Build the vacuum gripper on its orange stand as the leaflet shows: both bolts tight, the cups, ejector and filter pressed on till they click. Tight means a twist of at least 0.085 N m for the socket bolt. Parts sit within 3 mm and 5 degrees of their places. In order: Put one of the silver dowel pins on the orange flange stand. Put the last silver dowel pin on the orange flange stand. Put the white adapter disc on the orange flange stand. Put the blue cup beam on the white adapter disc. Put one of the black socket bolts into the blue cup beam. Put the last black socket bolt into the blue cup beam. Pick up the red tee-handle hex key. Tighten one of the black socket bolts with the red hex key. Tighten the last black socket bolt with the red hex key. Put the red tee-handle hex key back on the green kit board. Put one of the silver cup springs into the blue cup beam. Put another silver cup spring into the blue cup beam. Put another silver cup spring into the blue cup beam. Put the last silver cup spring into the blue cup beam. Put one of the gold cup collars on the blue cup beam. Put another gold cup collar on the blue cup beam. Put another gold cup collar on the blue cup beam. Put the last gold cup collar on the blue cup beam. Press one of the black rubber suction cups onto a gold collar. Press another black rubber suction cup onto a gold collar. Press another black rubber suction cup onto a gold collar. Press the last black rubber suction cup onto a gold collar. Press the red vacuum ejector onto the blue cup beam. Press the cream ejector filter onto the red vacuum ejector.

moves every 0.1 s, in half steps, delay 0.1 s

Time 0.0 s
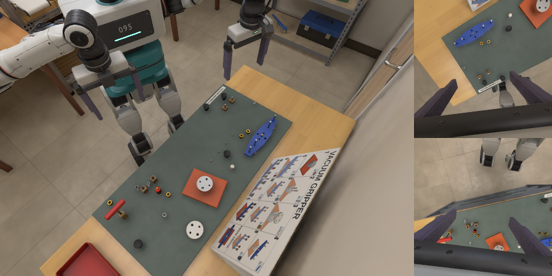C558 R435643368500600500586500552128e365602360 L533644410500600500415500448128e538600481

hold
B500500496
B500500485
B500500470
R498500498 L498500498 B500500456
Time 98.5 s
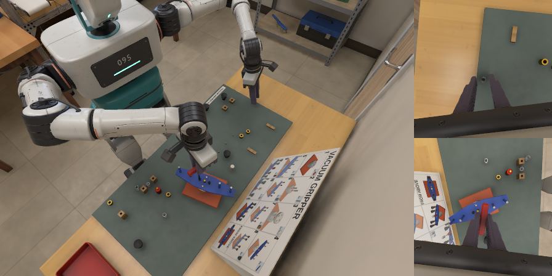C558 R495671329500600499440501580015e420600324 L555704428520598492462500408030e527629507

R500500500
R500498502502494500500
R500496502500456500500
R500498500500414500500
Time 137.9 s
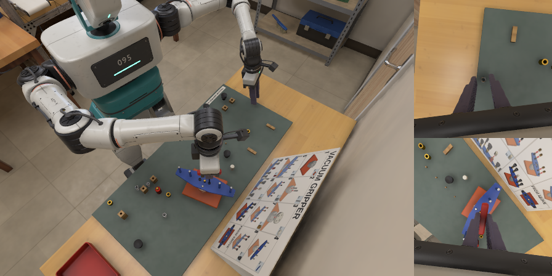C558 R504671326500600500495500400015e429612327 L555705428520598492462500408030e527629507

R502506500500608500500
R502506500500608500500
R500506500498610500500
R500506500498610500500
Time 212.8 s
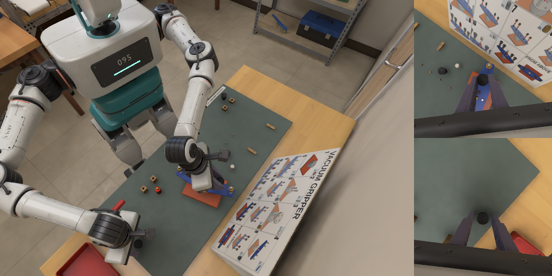C558 R446707278500600500487500401044e376631302 L513682322537593505513500401026e498617393

R500510500 L500508500500500500500
R500508500
hold
hold
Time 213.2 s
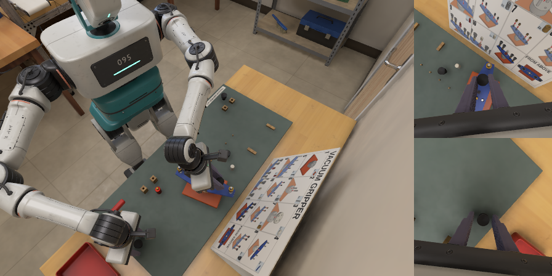C558 R446709278500600500487500401044e376632302 L513682322538593505513500401026e498617393

L500500500500500500500
hold
hold
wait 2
R500500500500500500460 L500500500500500500515
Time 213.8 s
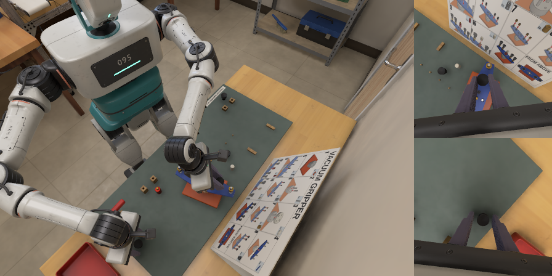C558 R446709278500600500487500401044e375632302 L513682322538593505513500401026e499617393

R500500500500500500460 L500500500500500500514
R500500500500500500460
R500500500500500500460
hold
hold
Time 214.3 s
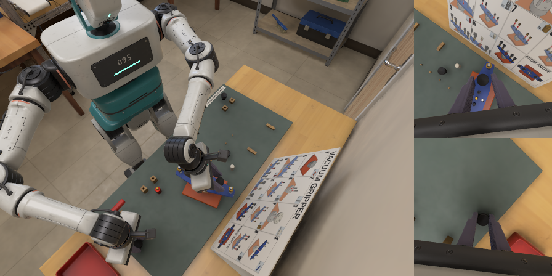C558 R446709278500600500487500401026e375632302 L513682322538593505513500401040e499617393

R500494500 L500494500
R500480500 L500482500
R506458509 L502462508500500502500
R514440526 L502436520499500504500
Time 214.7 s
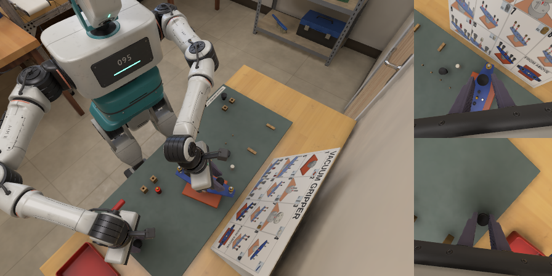C558 R446706278500600500487500401026e375631302 L513680322537593505513500401040e498616393

R524438546 L504444544499500506500
R535450566 L506482574498500511500
R542462577 L509514594499500515504
R545466582 L508524603500500516500
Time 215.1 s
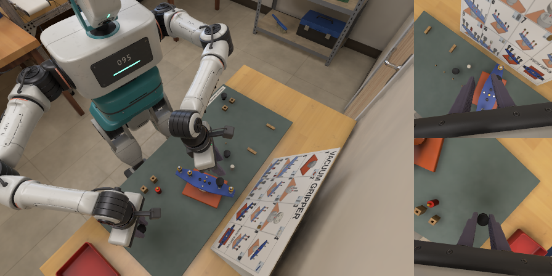C558 R452694289500600499487499401026e377626302 L514672334532595503512499401040e509609402

R545464582 L505526605500500516500
R545466582 L505528605500498516500
R545466582 L506528603500498518500
R545466582e550474512 L506528603502500518500
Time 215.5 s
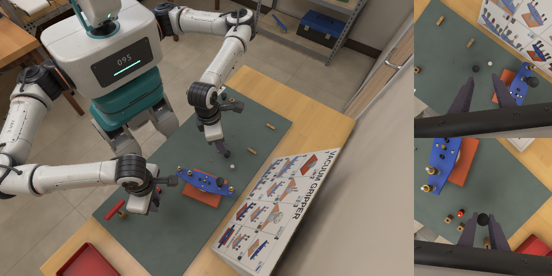C558 R462686307500600499487499401026e386623303 L515677356521598501513499401044e528610422

R545466582 L506528603502500516500
R545464582 L507528605500498516500
R544468580 L507528605500498516500
R544474578 L506526603500500516500
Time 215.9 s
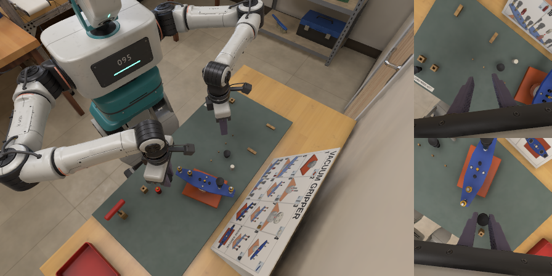C558 R472678325500600499487499401026e398618306 L517683379509600500513499401044e538615445

R534490562 L506524603502500516500
R518510533 L504526603502500516500
R504520509 L506526601500500516500
R500514502 L506524601500500516500
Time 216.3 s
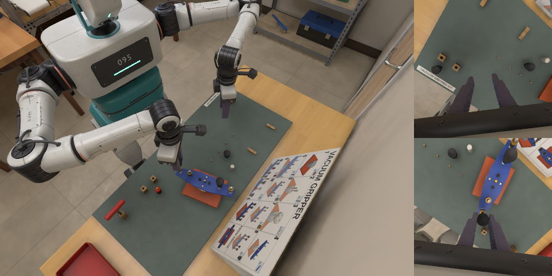C558 R478678336500600500487500401026e408616310 L518688401498600499513499401044e541621471

R500504500 L506524603500500516500
L506524603499500515500
L506526599501500514500
L506532593501500514500
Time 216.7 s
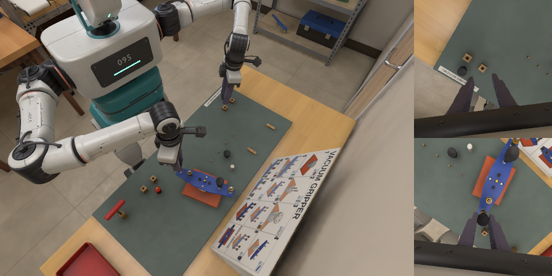C558 R478679336500600500487500401026e407617310 L519693424486599497513499401044e532627498

L506536572501500512500
L504536538
L502530510
hold
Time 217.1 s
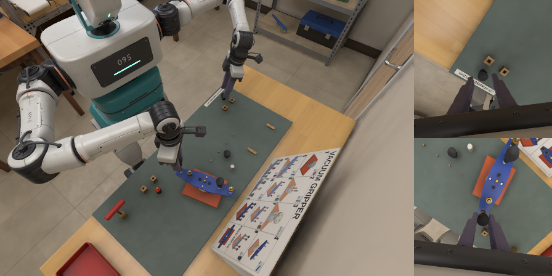C558 R478679336500600500487500401026e407617310 L520701436479598497513500401044e522629512

hold
L500500500
hold
R500502500 L500502500
R500506500 L498504500
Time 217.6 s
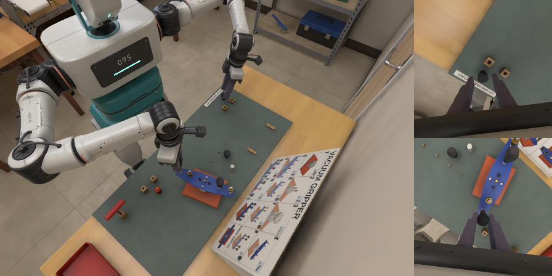C558 R478679336500600500487500401026e407617310 L520702436479598497513500401044e523629512

R498510500 L498508500
R498510500 L498510500
R500510500 L500510500
R500510500 L500510500
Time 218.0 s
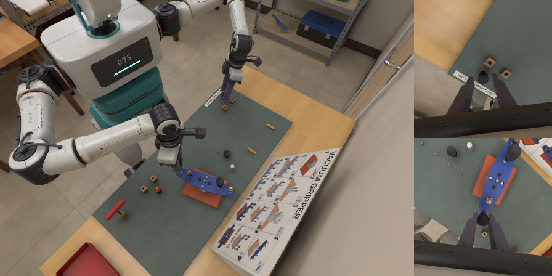C558 R478681336500600500487500401026e407618310 L520704436479598497513500401044e523629512

R500512500 L500510500
R500510500 L500510500
R500510500 L500510500
R500510500 L500510500
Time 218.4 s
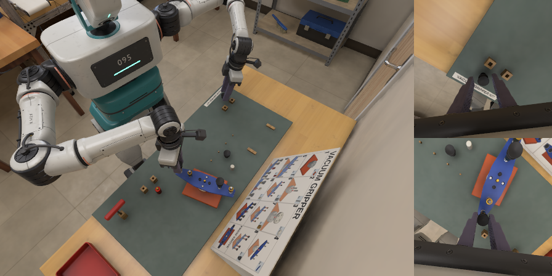C558 R478683336500600500487500401026e407619310 L520706436479598497513500401044e523630512

R500510500 L500508500
L500508500
L500508500
hold
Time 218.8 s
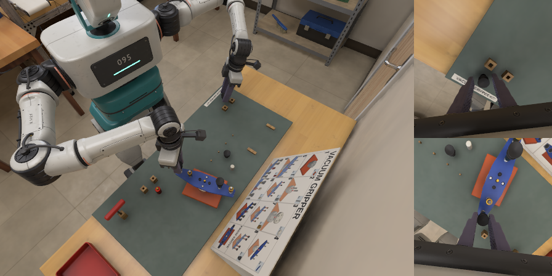C558 R478683336500600500487500401026e407619310 L520708436479598497513500401044e523630511

hold
L502500498
hold
R500500500
hold
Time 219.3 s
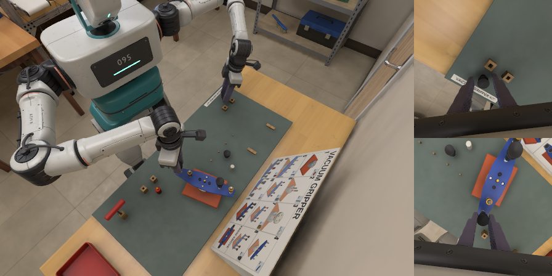C558 R478683336500600500487500401026e407619310 L520708436479598497513500401044e523630511

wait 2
R500500500500500500514 L500500500500500500460
L500500500500500500460
L500500500500500500460
hold
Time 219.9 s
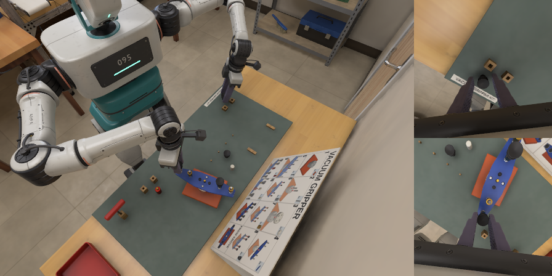C558 R478683336500600500487500401026e407619310 L520708436479598497513500401044e523630511

L500500500500500500490
L500500500500500500490
R500498500 L500496500500500500490
R500488500 L500480500
R500470500 L501462494500496500500
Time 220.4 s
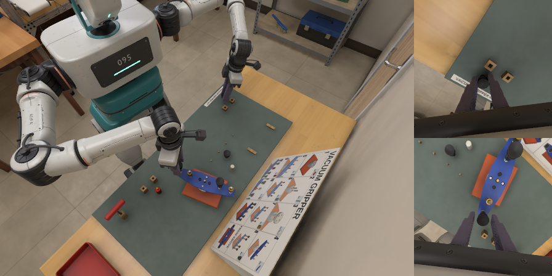C558 R478683336500600500487500401040e407619310 L520708436479598497513500401026e523630511

R498442498 L500448471500486500500
R493432485 L499444449500476500500
R480470455 L500458434500468500500
R468514429 L498476427500464502500
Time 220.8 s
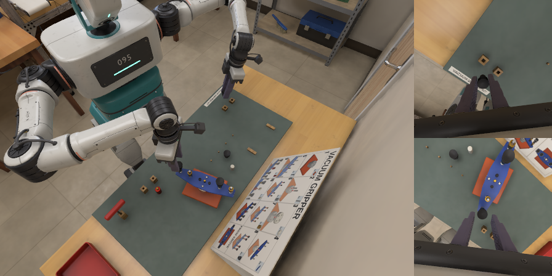C558 R477672335500600500487500401040e406614310 L520698430480598495523500403026e526629508

R461542418 L500484424500462502500
R462550420500500500496 L500484424500462500500
R462552422 L500484426498462498500
R464552422 L500484426498462498500
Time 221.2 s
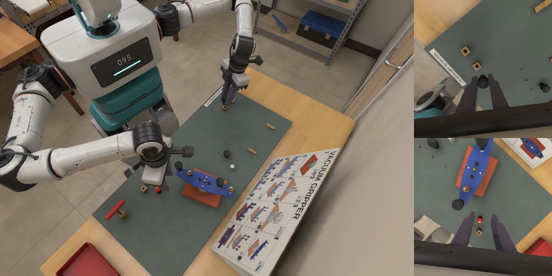C558 R469679319500600500487500401040e396619305 L520693414482598491549501413026e534628495

R465552424 L502484426498462500500e522486440
R469546433 L502484426500464500500
R477532452 L502482426500464498500
R485520470 L500482426498462498500
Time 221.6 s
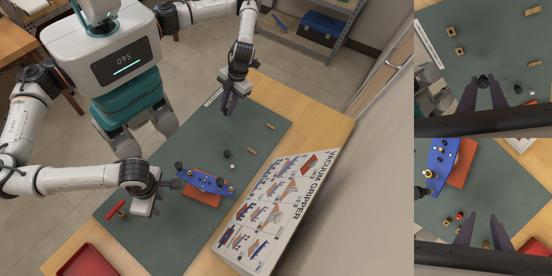C558 R462690302500600500487500401036e387624303 L520690398485598486572501430026e539625482

R495508487 L500482426498462500500
L502484426498464500500
L502484426500464500500e503484432
L502484428500462498500e500480434
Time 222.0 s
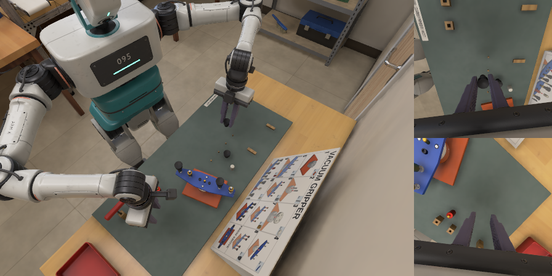C558 R460693298500600500487500401036e385625303 L520686381490598482588501453026e541624467

L500482428500462498500e496480437
L500482428498462500500
L502484428498462500500
L502484428498464498500
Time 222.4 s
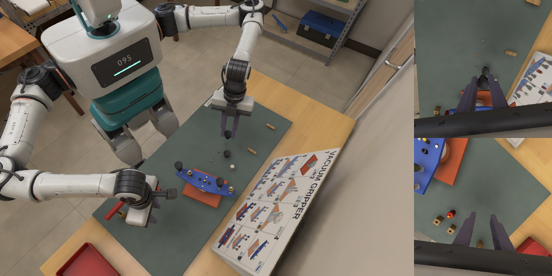C558 R460693299500600500487500401036e385626303 L521682366495598480598501480026e540620452

L502484428500464498500
L502482428500464498500
L500482426498464498500
L500484428498462498500
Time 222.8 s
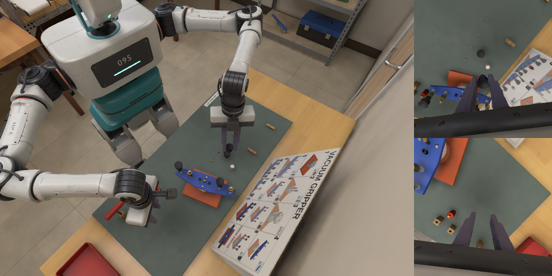C558 R460692299500600500487500401036e385626303 L521678350501598480600500508026e536617436

L502484428498462500500
L502484428498464500500
L500482428500464498500
L501486430500464498500
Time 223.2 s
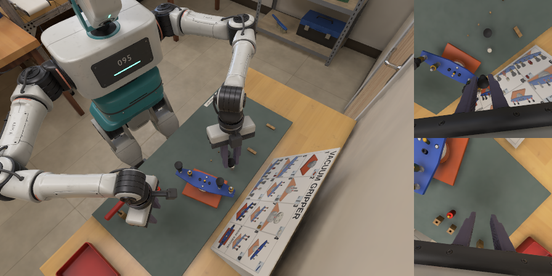C558 R460692299500600500487500401036e385626303 L521675334506598481593501536026e528614421

L501498432498464498500
L503514440498470498500
L502528465500482498500
L501530487
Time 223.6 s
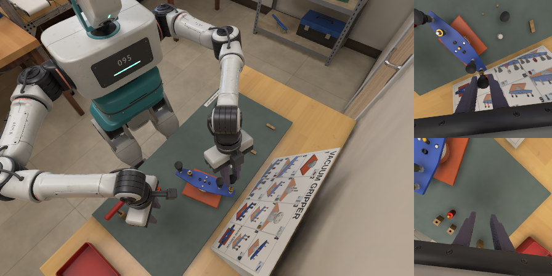C558 R460692299500600500487500401036e385626303 L521674319511598484581500559026e516614405

L502518498
hold
hold
L500502500
L500504502
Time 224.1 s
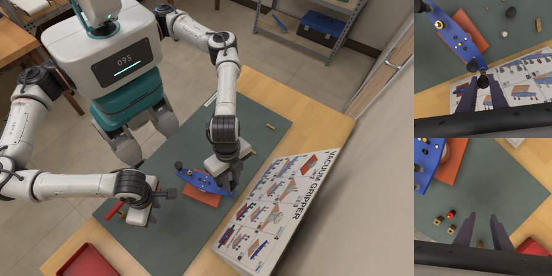C558 R460692299500600500487500401036e385626303 L522678318513598484579500561026e514616404

L501506504
L501508504
L500510502
L500512500
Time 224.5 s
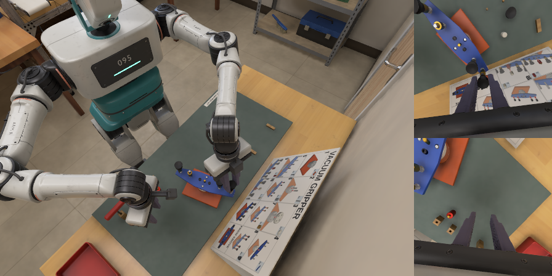C558 R460692299500600500487500401036e385626303 L522680318513598484579500561026e515617404

L500512500
L500510500
L500510500
L500510500
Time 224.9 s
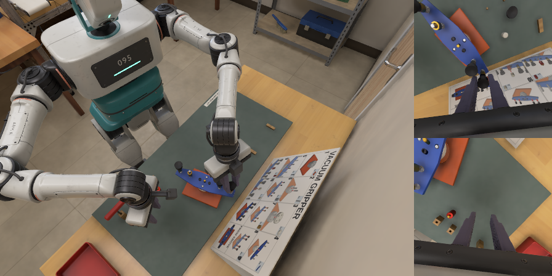C558 R460692299500600500487500401036e385626303 L522682318513598484579500561026e515618404

L500510500
hold
L500510500
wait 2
L500502500
hold
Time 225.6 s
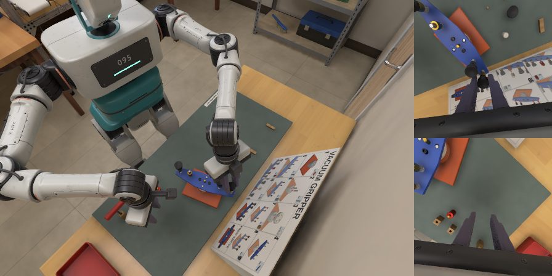C558 R460692299500600500487500401036e385626303 L522683318513598484579500561026e515619404

hold
hold
L500500500
hold
hold
hold
L500500500500500500514
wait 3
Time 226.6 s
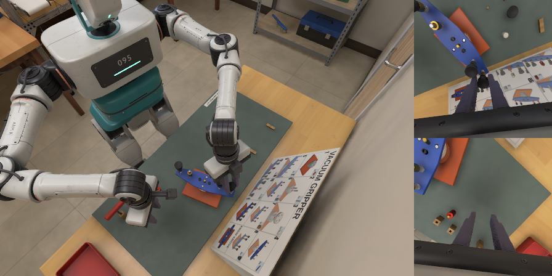C558 R460692299500600500487500401036e385626303 L522683318513598484579500561026e515618404

hold
hold
hold
L500490500
L500476502
